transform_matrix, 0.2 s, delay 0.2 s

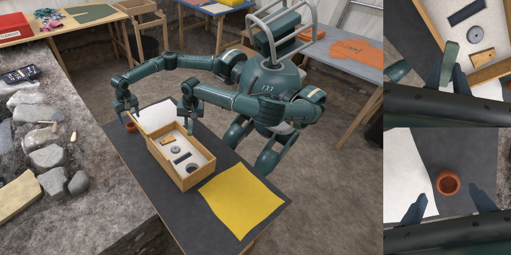R 583 -375 88, 0 0 -100, 100 -2 0, 78. L 416 -86 154, 1 -1 -100, 74 -67 2, 21. Base. Camera 837 462 837, -43 -56 -71, -79 62 0
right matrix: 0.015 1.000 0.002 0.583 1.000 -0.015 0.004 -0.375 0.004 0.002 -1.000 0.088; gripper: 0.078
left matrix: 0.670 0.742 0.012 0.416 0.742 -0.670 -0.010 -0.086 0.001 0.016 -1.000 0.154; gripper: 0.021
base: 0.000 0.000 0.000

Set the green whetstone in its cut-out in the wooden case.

left matrix: 0.868 0.497 0.013 0.460 0.497 -0.868 -0.016 -0.064 0.003 0.021 -1.000 0.149; gripper: 0.011
